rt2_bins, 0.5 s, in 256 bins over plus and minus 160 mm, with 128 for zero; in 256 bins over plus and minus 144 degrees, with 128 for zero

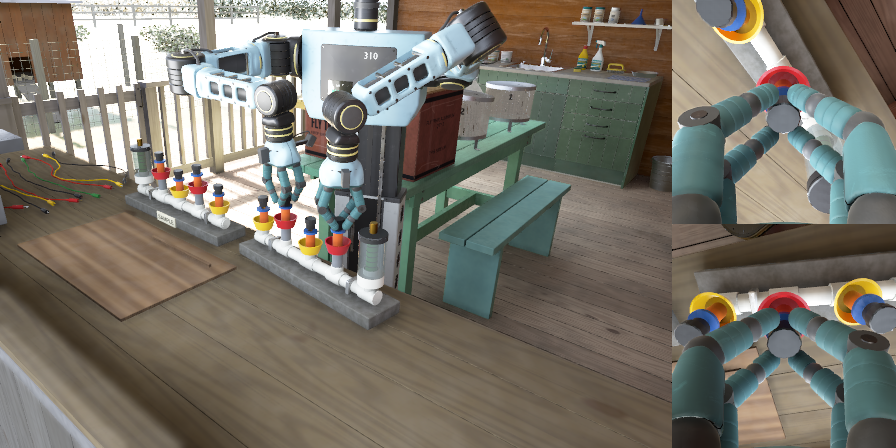R 418 -74 1057, -8 5 -100, 55 84 0, 5, tips 18 -10 131, 19 11 131, -19 11 131, -19 -11 131. L 500 79 1058, -8 -4 -100, -47 88 0, 5, tips 19 10 131, 19 -11 131, -19 -12 131, -19 11 131. Base. Camera 1413 355 1465, -88 -27 -40, -31 95 3

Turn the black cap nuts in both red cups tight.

0 128 128 128 128 128 125 255 128 141 122 128 110 118 128 110 118 128 146 118 128 128 128 128 128 125 255 128 126 126 128 135 125 128 135 125 128 120 125 128 128 128
